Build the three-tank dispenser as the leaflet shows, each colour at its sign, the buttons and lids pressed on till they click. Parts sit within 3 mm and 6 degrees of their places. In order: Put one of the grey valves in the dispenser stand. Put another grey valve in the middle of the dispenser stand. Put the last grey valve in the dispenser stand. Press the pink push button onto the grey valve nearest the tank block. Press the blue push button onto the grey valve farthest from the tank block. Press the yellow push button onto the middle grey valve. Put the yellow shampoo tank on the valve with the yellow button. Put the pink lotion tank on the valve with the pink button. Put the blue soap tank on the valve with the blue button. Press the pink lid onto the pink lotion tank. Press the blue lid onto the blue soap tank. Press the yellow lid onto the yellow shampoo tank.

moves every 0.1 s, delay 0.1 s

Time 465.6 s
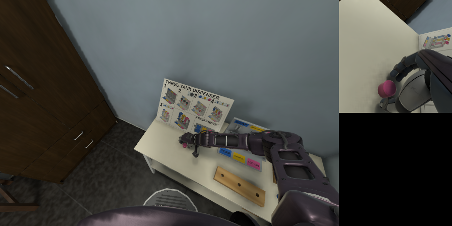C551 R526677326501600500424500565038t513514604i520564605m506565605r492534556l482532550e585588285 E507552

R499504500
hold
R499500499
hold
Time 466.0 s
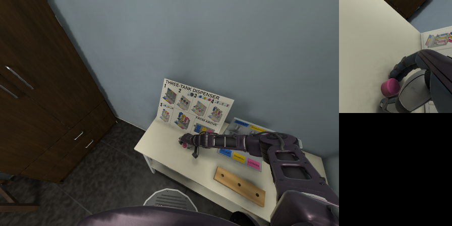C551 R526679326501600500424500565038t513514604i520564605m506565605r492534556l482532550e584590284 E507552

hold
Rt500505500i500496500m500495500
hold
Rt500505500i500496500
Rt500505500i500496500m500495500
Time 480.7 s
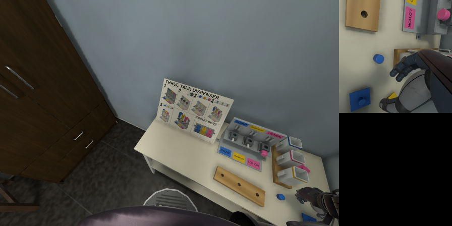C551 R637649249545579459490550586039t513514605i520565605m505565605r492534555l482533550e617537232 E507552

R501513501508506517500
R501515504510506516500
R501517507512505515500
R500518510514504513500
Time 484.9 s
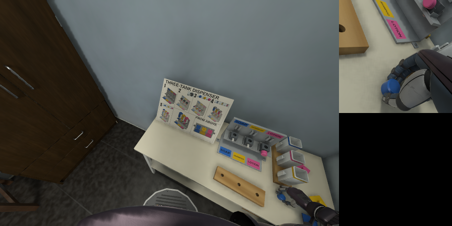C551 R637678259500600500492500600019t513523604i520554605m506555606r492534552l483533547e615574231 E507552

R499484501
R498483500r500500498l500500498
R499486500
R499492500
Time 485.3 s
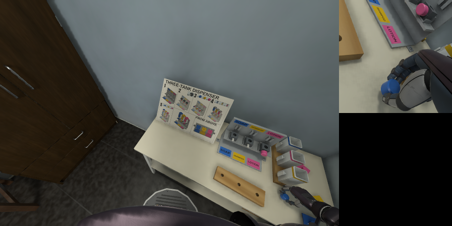C551 R637672259500600500492500600019t513523604i520554605m506555606r492534550l482533545e617568229 E507552

Rr500501498l500501499
hold
hold
hold
R497496501504496495500t502512497m499493497r499501499l500501499
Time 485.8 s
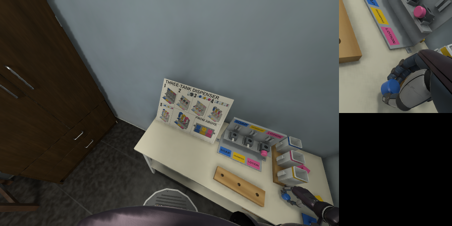C551 R637671259500600500492500600019t513523604i520554605m506555606r492535548l482534543e617566228 E507552

R494492502507491491500
R490491504510488488500
R485492506510488488500
R482494509511488488500
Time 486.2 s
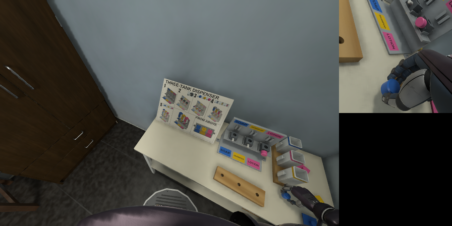C551 R636668261509599509481493598019t513522605i520554605m505554605r491535547l482535543e617564227 E507552

R478495511511488488500
R475496514512489488500
R472496516512489487500
R470497519512489487500
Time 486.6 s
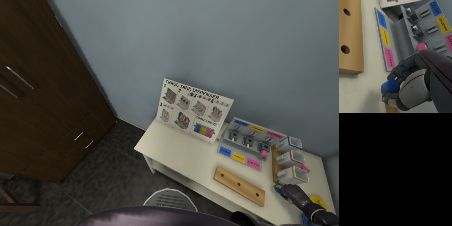C551 R628666265523593527464483592019t514522605i520554605m505554605r491535547l482535542e617564226 E507552

R468497520512489487500
R467496522512490487500
R467496524512491487500
R467495525513491486500
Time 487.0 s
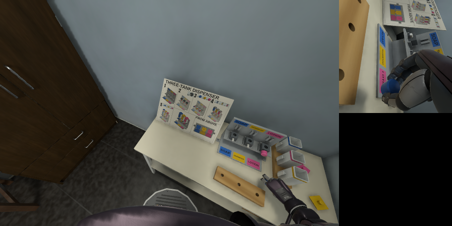C551 R616664274534582546447476581019t514522605i520554605m505554605r491535547l482535542e617567227 E507552

R466495525513491486500t500512497m500494498r500501500
R467494526512492486500e496516512
R468494527512492486500t500513497
R470493528513492485500t500514496m500493497
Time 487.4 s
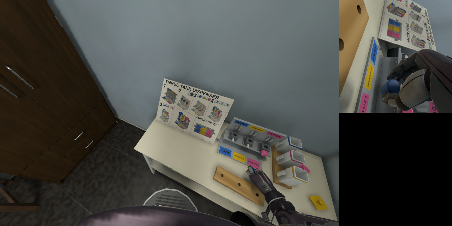C551 R603662285542565564433475570019t513522605i520554605m505555605r491536547l482535542e615574230 E507552

R472494527512493485500t501515496i499492498
R475494527512494485500t501516496m500492497
R478494527512494485500t501516495
R481495527512494484500
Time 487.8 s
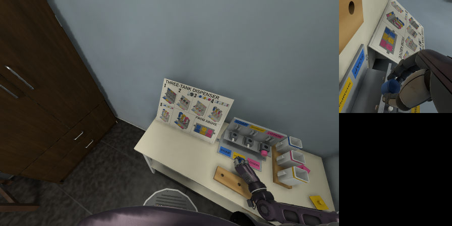C551 R592659297546543578422479559019t512523605i521554605m505555605r491536547l482535542e613582235 E507552

R484495527512494484500t502517495i498492497
R489497526511494484500m500491497
R494499524511494484500
R499501522510495485500
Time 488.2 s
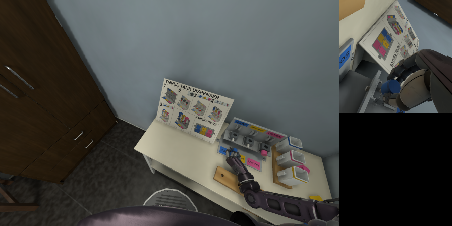C551 R586656308546518587413489549019t512523604i520554605m505555605r491536547l482535542e609589240 E507552

R502502520509495486500
R502502513505497491500
hold
hold
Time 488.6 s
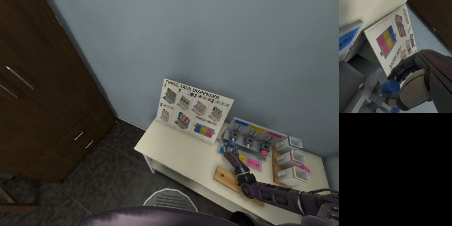C551 R586656316542499591409500542019t513523604i520554605m505555606r491536547l482535542e605593244 E507552

R499499499t502515496i499493498m499492497
R499499500500500500500t501512497i499494498m499493497
R501500502
R502501504501500500500
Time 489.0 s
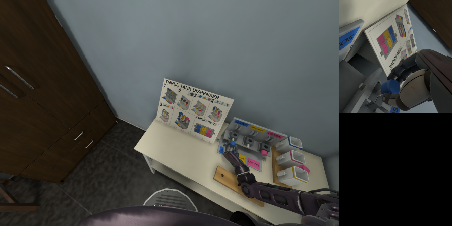C551 R586656316542499591409500542019t513523605i520554605m505555606r491536547l482535542e606593245 E507552

R502501504
R501500504
R501499504
R501499504
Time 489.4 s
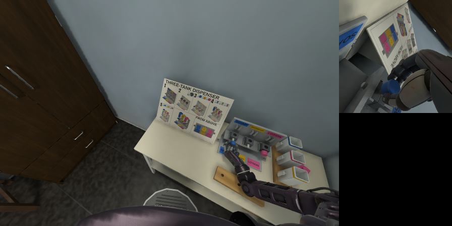C551 R587656317542498591409500542019t513522605i520554605m505554605r491536547l482535542e605594245 E507552

R501500505
R502500506
R502499506
R502499505
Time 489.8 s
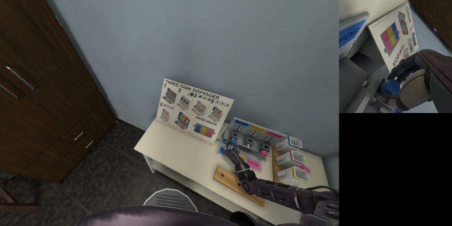C551 R588656320542498591409500542019t513522605i520554605m505554605r491536547l482535542e605594246 E507552

hold
hold
hold
R500500502t503524492i498489497m500489495r500500501l500500501
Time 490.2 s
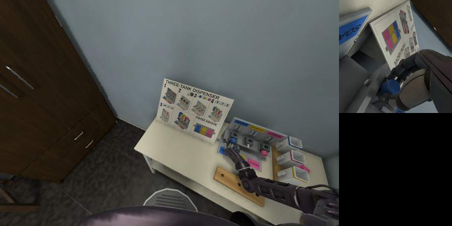C551 R589656321542498591409500542019t513522605i520554605m505554605r491536547l482535542e605594247 E507552

R501500504t505536483i497482493m500482491
R502499506t506541477i496479491m500479489
R503499508t506543475i496477490m499478488r500500499
R504499509t507545470i497475488m498476486
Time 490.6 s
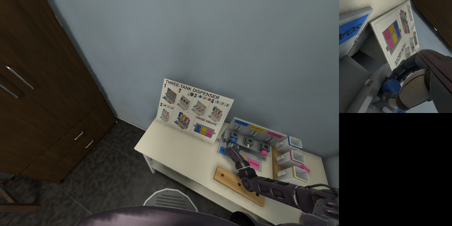C551 R589656322542498591409500542017t513524604i516554605m504554605r491536548l482535543e605594247 E507552

R505499510i501473487m501476486l500500499
R505499511i497475488e499498507
Ri495477488m499474485
R504499511t506544469i495476488m499475486
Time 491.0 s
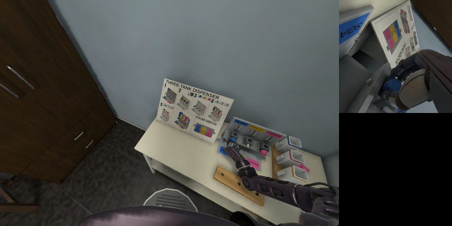C551 R590657323542499591409500542015t514525604i520552605m504554605r492536547l481535543e605594249 E507552

hold
hold
R502499507t504540476i495480491m499479489
R501499504t503533483i496484493m499482492
R500500502t501526489i495489496m499485494r500501499
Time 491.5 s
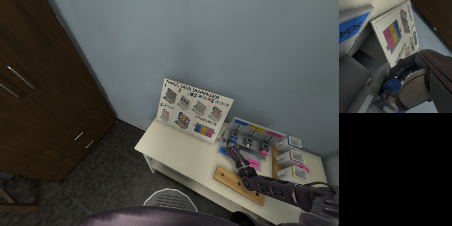C551 R590656323542498591409500542014t515526604i525550604m506555605r492536547l481535542e605594250 E507552

R499500500t501519493i493494498m499488496
R498499498t502516495i495494498m501490497
R497499497t502514496i497494498m501491497
Rt502510497i498495498m501493497
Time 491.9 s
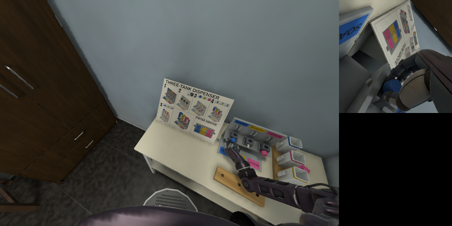C551 R589656321542498591409500542017t513525604i520553605m504556606r492537546l481535542e604594247 E507552

Rt501508498i499496499m501494498
R498499499t501508498i499497499m500495498r500499501
Rt501507499m500495499l501500501
hold
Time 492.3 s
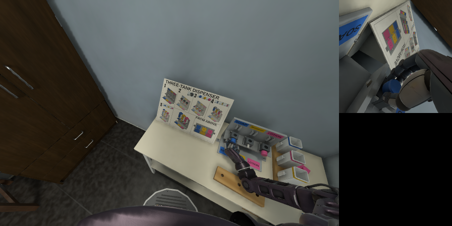C551 R589656321542498591409500542018t514523604i520553605m505555605r492536547l481535542e604594247 E507552

Rm500496499r500500501
Rt500504499i500498499m500498499
R499500500t500500499i500501500m500500499r500500499l499500499
Rt500498500i500502500m500502500r500500499
R499499500t500496500i500504500m500504500
Rt500491500i500511500m500510500r500500501l501499502
Rm500508500r500499503
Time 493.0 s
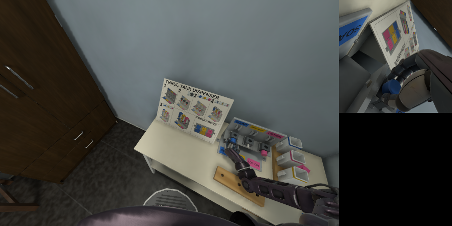C551 R589656321542498591409500542023t514521604i521556605m505557606r492536547l481535542e604594247 E507552

Rt499495500i499507500r500497504l501498505
Rm500501500r500498505l500499503
R497500495r500500504
R493500487r500500503l500500501
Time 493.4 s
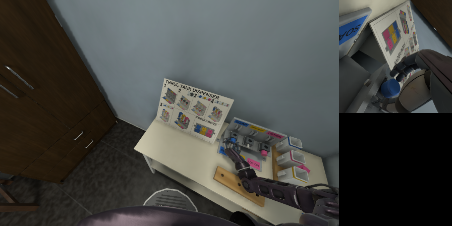C551 R589656321542498591409500542039t513514604i520565605m505565606r492534551l482533546e605594247 E507552

R490493481l501500501
R489484480r500500502
R493474488502504501500r500500502l500500501
R497467497504508504500l500500501
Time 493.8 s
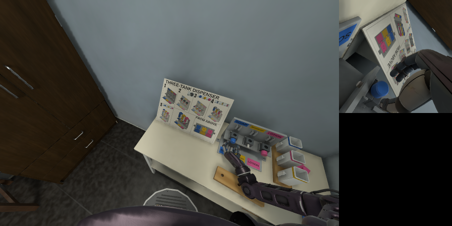C551 R585652314543498590410500543039t513514605i520565605m505565606r492534554l482533548e608590242 E507552

R501466505506512507500l500500501
R502469508507514509500l500500502e502498493
R503472510508515510500e499504492
R504474510508515511500e497507491
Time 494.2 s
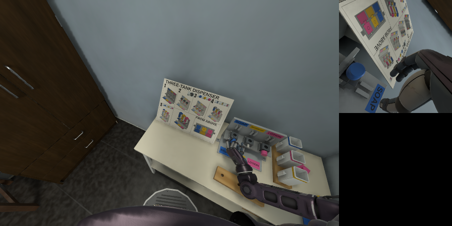C551 R586640315556497583417489555039t513514605i520565605m505565606r492534555l482533549e610588240 E507552

R506475511509514511500e495509492
R506476512509514512500e494511493
R507478512508514513500e493512494
R507479513508513514500e492514495
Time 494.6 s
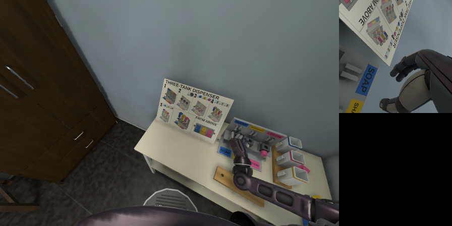C551 R589630319572498569434469568039t513514605i520565605m505565606r492534555l482533550e608591237 E507552

R508481513508512514500e490516495
R508483513507512515500e488518496
R508485512506512515500e486519497
R508486512506512515500e483521498
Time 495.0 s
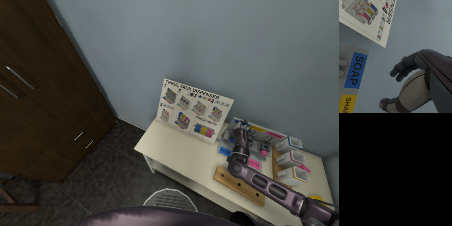C551 R593623324583508555456450574039t513514605i520565605m505565606r492534555l482533550e604597235 E507552

R508488512506512515500e480523499
R508490512506512515500e477524501
R508491511506512516500e474525503
R508492511505511516500e472525505
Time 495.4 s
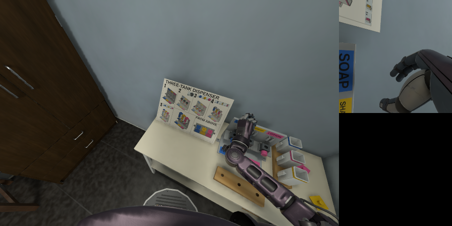C551 R598618328588523541481436575039t513514605i520565605m505565606r492534555l482533550e596607235 E507552

R508492510505511516500e469524508
R508493510504511516500e467522512
R508494510504511516500e464521516
R508495510504511516500e462519519
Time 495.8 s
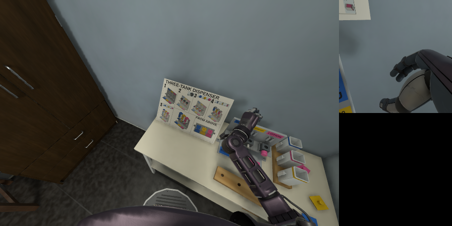C551 R601616332586541529509430571039t513514605i520565605m505565606r492534555l482533550e583617238 E507552

R507496509504511516500e462515523
R507497508504512516500e465509526
R508497508503512517500e468505529
R508497508503511517500e471501530
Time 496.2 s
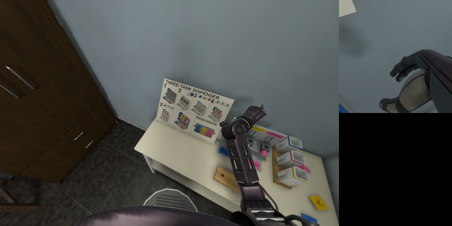C551 R605615335578560518537432563039t513514605i520565605m505565606r492534555l482533550e568623247 E507552

R507499508503511516500
R507499507503512516500
R507499507503512516500
R507500506503512517500e488490530
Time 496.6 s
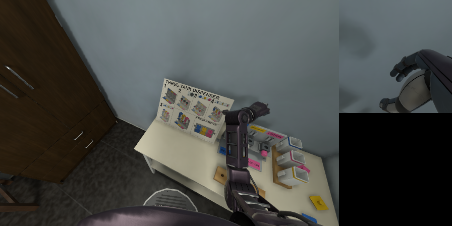C551 R608615338564576510562441552039t513514605i520565605m505565606r492534555l482533550e559622259 E507552

R507500506502512516500e481488532
R506500505502511516500e476485534
R506500505502511516500e477482534
R506501504502512517500e484479533
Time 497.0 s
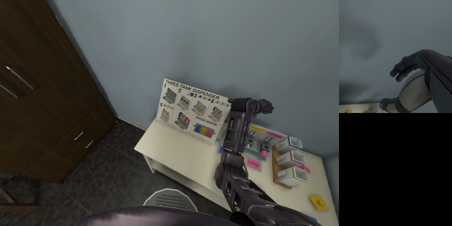C551 R611616341545589503582457539039t513514605i520565605m505565606r492534555l482533550e552617272 E507552

R507501504501512516500e488476532
R507501504501512516500e488473532
R505502503501512516500e488470531
R504502502502512516500e492468529
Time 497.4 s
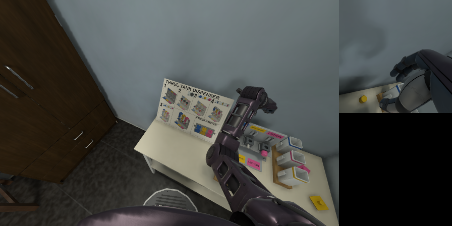C551 R614617342523597500595478523039t513514605i520565605m505565606r492534555l482533550e546607286 E507552

R505503503501511514500e498470524
R506505504501509511500e505476517
R504505503500506507500e506486509
hold
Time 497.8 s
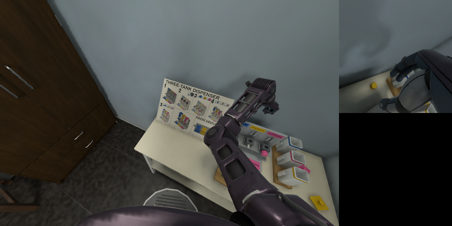C551 R615619344502600500600498507039t513514605i520565605m505565606r492534555l482533550e545596295 E507552

hold
hold
hold
hold
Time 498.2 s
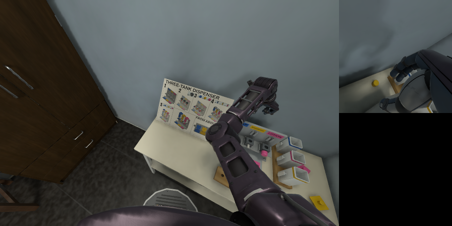C551 R616620344500600499600500505039t513514605i520565605m505565606r492534555l482533550e546594296 E507552

R506497496502505495500
R512495492504511490500e506511492
R514494490505514486500e510516487
R514494490506514485500e512517486
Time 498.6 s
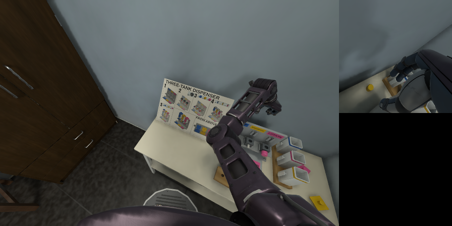C551 R619619343509600502600491495039t513514605i520565605m505565606r492534555l482533550e547596295 E507552

R514493490506513485500e509514488
R513492490506512485500e506511491
R512491491506511484500
R511491491506510484500
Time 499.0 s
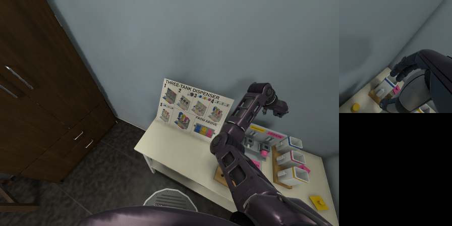C551 R627615339534594507591469474039t513514605i520565605m505565606r492534555l482533550e550603289 E507552

R511490490506509483500e499507493
R511489489506508482500e499507493
R510489490506507482500e499508493
R509488490506506482500e499507493
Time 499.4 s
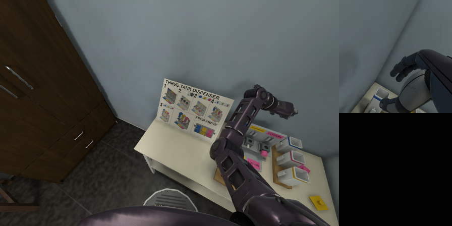C551 R632612335554584509580453462039t513514605i520565605m505565606r492534555l482533550e550605287 E507552

R508488490506505481500e501508492
R507487491506504481500e505509489
R506487491506503480500
R506485491506502480500
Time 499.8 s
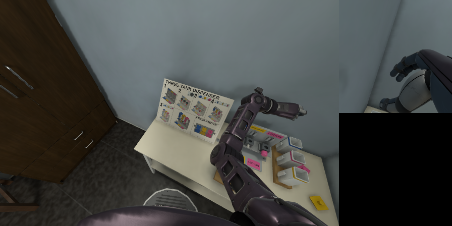C551 R636606332575566511562438452039t513514605i520565605m505565606r492534555l482533550e551608284 E507552

R505485492505500481500
R504485493505499481500
R502485493505498480500
R501485494504496480500
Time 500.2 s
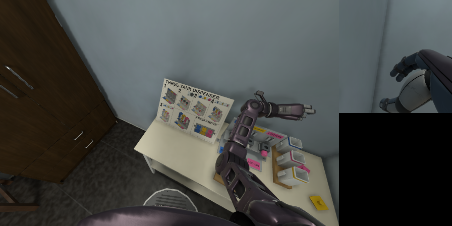C551 R639599329589542515543427447039t513514605i520565605m505565606r492534555l482533550e555613278 E507552

R500484495504495480500
R499484495503493481500
R498485496503492482500
R497485497502491482500
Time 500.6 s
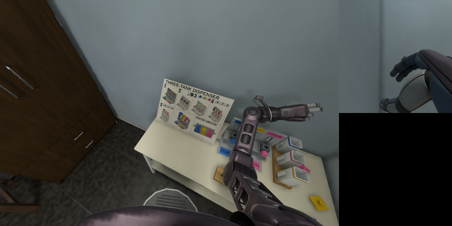C551 R639592328596515525526420447039t513514605i520565605m505565606r492534555l482533550e560616271 E507552

R496485499501490482500
R495485499500489483500
R494486500499488484500
R493487500499487484500
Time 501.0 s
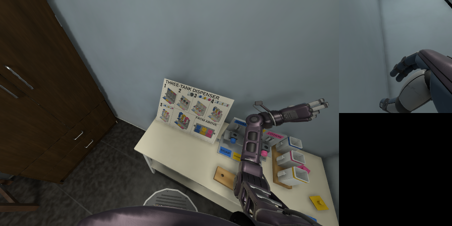C551 R638586328592492539514415449039t513514605i520565605m505565606r492534555l482533550e567618262 E507552

R493487501498486485500
R492488502497485486500e526496476
R491488503495485487500
R491490504494484488500
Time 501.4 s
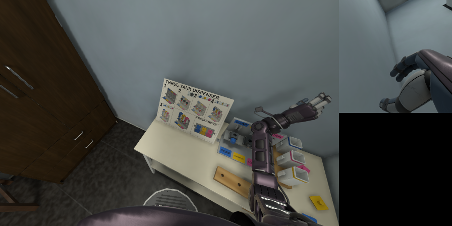C551 R635580329579476557506412454039t513514605i520565605m505565606r492534555l482533550e576618253 E507552

R490490504494484489500
R490492504494485491500
R493495503495490494500
hold
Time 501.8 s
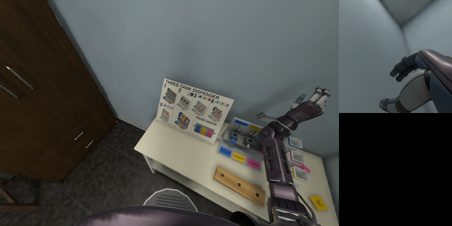C551 R631577332561472574502407463039t513514605i520565605m505565606r492534555l482533550e585614245 E507552

hold
R494497502497494497500
R490494504493487495500
R489494505490484494500
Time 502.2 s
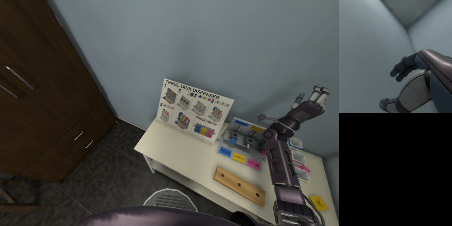C551 R629576333555473579501406467039t513514605i520565605m505565606r492534555l482533550e588613242 E507552

R489495505489484494500
R488496506488485495500
R487497507487485496500
R488498506486485497500
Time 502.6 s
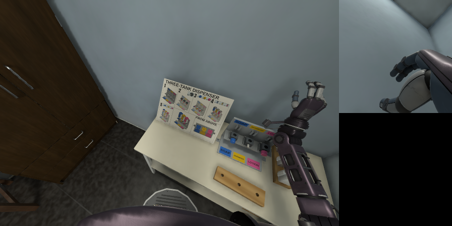C551 R624575336534484593500402483039t513514605i520565605m505565606r492534555l482533550e597606235 E507552

R488499506485486497500
R488500506485487498500
R488501506484487499500
R488501506483488499500e520465492
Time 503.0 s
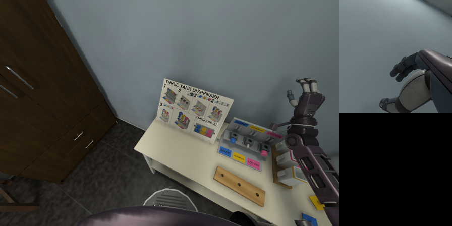C551 R618576339512506599498400507039t513514605i520565605m505565606r492534555l482533550e607592229 E507552

R488502505483490500500e518465494
R488502505482491501500e516466496
R488503504482491501500e513469497
R489503504481493501500e511470499
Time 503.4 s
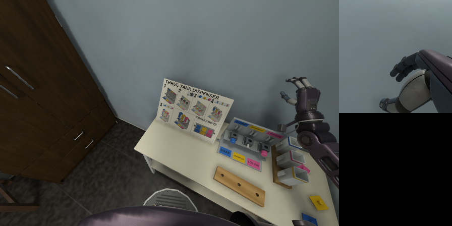C551 R614577341500528596497404528039t513514605i520565605m505565606r492534555l482533550e612582227 E507552

R489505504481494501500e509472499
R489505503480495501500e507476502
R490506503480497502500e504486502
R490505503480498502500e498509504
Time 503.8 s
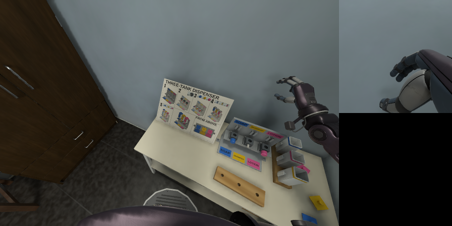C551 R610581342492553584496415553039t513514605i520565605m505565606r492534555l482533550e616572227 E507552

R488506502480499501500e494522507
R489506501480500501500e496514510
R490506500480502501500
R491507500479503500500
